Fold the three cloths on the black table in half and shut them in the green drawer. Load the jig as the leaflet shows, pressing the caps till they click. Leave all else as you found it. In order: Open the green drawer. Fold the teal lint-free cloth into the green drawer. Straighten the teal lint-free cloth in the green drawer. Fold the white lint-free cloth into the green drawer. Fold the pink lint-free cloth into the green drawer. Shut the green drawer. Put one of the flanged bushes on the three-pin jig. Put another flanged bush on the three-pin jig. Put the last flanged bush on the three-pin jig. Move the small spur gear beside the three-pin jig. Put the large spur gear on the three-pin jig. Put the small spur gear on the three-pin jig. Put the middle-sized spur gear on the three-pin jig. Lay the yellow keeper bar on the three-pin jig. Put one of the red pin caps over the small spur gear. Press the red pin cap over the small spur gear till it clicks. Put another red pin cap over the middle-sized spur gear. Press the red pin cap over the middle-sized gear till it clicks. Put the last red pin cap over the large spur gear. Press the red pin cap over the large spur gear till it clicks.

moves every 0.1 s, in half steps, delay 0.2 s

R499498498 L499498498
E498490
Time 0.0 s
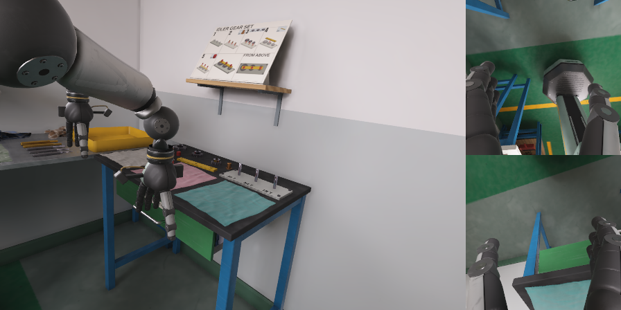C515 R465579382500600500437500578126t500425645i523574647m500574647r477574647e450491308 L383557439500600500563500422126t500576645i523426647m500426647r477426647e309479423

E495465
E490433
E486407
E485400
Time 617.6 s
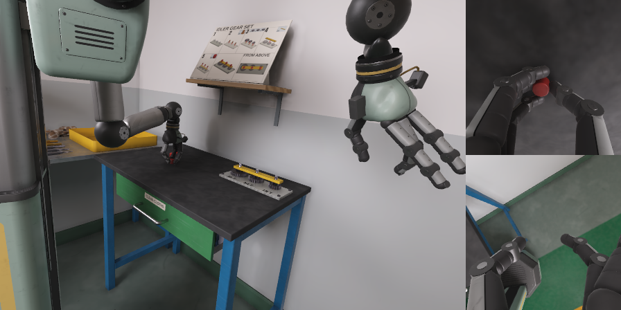C515 R571521351538591518542500409050t500465645i523602629m500533647r477603629e512452273 L436585523500600500436500423018t500516644i523499645m500480647r477496645e408541440

L497492501
L499490502
L499490502
L499490502
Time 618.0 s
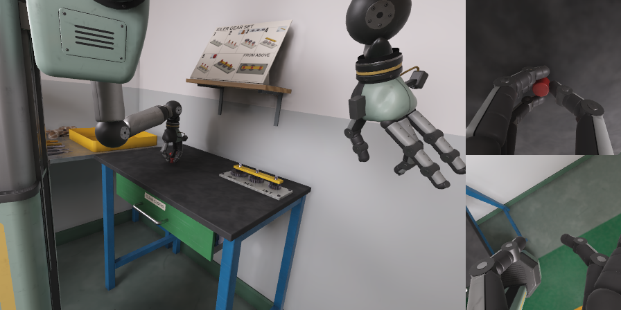C515 R571521351538591518542500409050t500465645i523602629m500533647r477603629e512452273 L435584523500600500436500423018t500516644i523499645m500480647r477497645e408541440

hold
hold
hold
L497498501
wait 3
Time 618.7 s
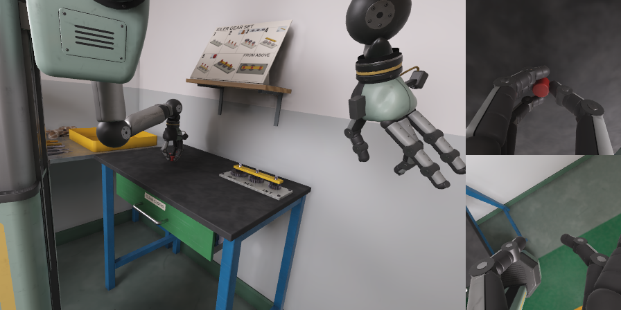C515 R571521351538591518542500409050t500465645i523602629m500533647r477603629e512452273 L436582523500600500436500423018t500516644i523499645m500480647r477497645e409541440

L504494500501500498500t500496499m500509497
L512486499t500497499
L524476497503500499500
L531472496504500497500t500497499
L539472495504500497500m500508498r500499501
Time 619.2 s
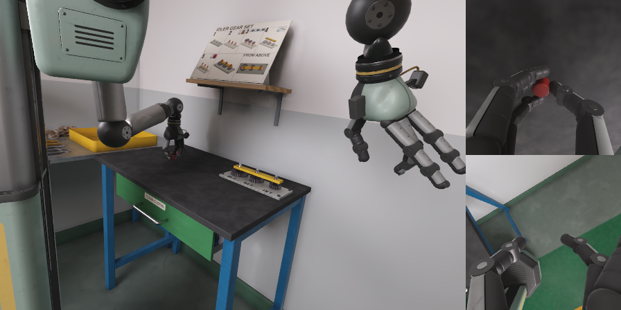C515 R571521351538591518542500409050t500465645i523602629m500533647r477603629e512452273 L438580523501600501436501423018t500516644i523499645m500480647r477497645e410541440

L544476493502500496500
L547482491502500496500t500497499
L549486487
L549488487501500498500
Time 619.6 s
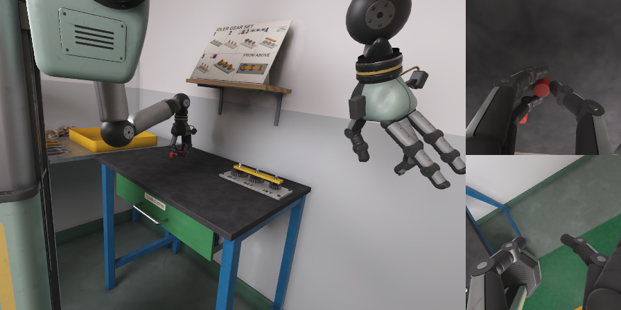C515 R571521351538591518542500409050t500465645i523602629m500533647r477603629e512452273 L447574522503600503436504423018t500516644i523499645m500481647r477496645e411541441

L552488486502500496500e514498507
L552490486e514498507
L555490485502500496500e512498511
L556492484e510498512
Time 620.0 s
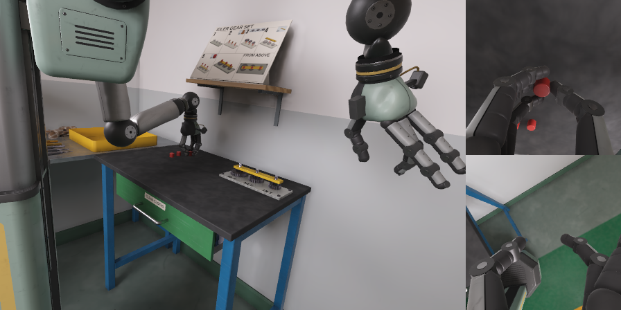C515 R571521351538591518542500409050t500465645i523602629m500533647r477603629e512452273 L459572519504600505436506423018t500517644i523499645m500481647r477495646e413541443

L554494483504500497500e510498512
L554494483e512498513
L556494479
L554492478501502498500
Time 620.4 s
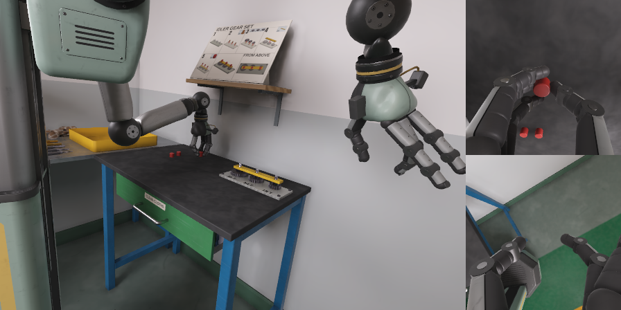C515 R571521351538591518542500409050t500465645i523602629m500533647r477603629e512452273 L472571515505600507436508424018t500517644i523499645m500481647r477495646e415540445

L551494479502502496500
L550494476502500496500
L549494475
L549494475
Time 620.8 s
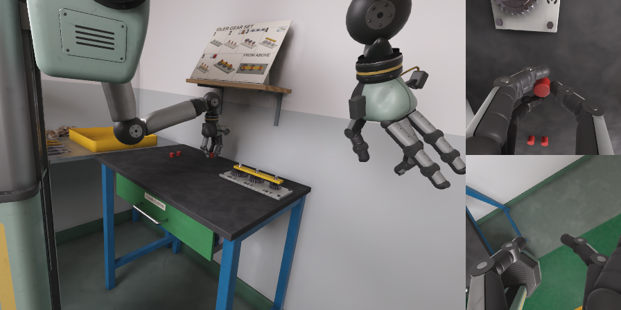C515 R571521351538591518542500409050t500465645i523602629m500533647r477603629e512452273 L484570510506599508436510424018t500517644i523499645m500481647r477495646e418540448

L548494473
L547496470
L547494470499500497500
L547494470
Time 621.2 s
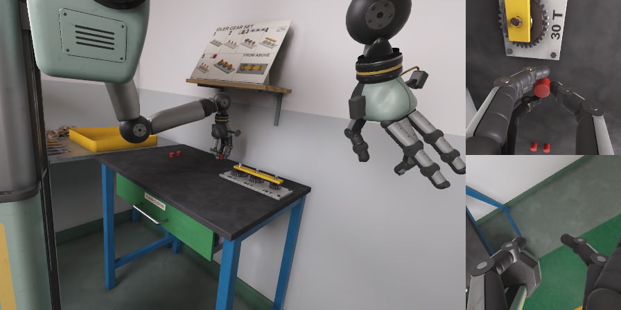C515 R571521351538591518542500409050t500465645i523602629m500533647r477603629e512452273 L496569504506599508436510424018t500517644i523499645m500481647r477495646e422539451

L545496469
L545496469
L546496467
L546494467
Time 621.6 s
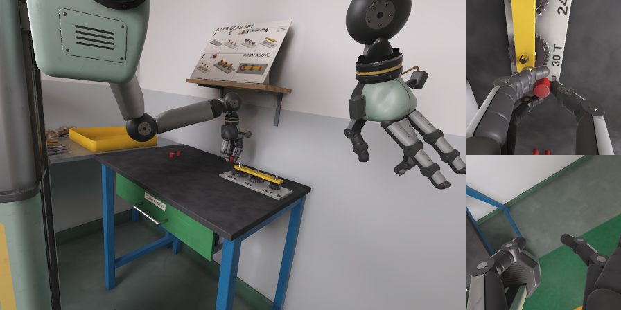C515 R571521351538591518542500409050t500465645i523602629m500533647r477603629e512452273 L506568498507599508436511424018t500517644i523499645m500481647r477495646e426537453

L548496468
L547496470
L547496470
L549496471
